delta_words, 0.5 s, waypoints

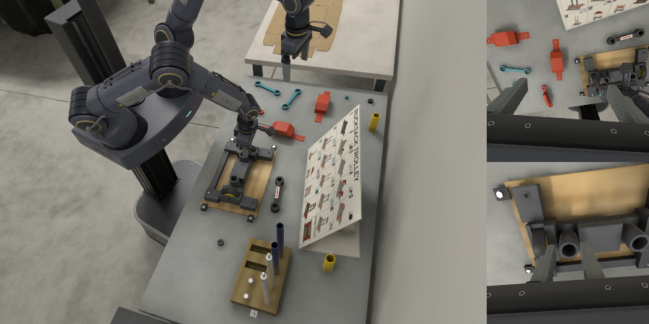R -81 985 786, -9 100 2, -32 -1 -95, 33. L 99 693 875, 0 100 0, -54 0 -84, 110. Base. Camera 1095, -8 80 59, 100 10 0

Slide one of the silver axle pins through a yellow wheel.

R left 16 up 12 near 198 tipnear 8 cw 5 tipright 14 L near 1 tipaway 0 B500500500
